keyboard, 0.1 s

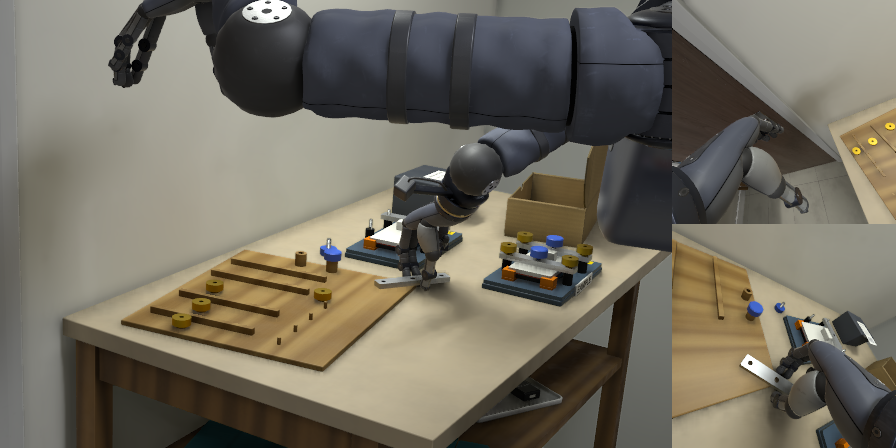R 159 560 1602, 0 100 1, -42 -1 91, 27, tips 15 26 124, 24 67 125, 7 68 125, -10 40 66, -22 39 60. L -164 221 1255, 0 100 0, 95 0 -30, 96, tips 15 12 123, 21 -106 124, 4 -106 125, -13 -107 122, -28 -104 102. Base. Camera 578, 2 29 96, 100 -6 0

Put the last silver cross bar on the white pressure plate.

R> x9
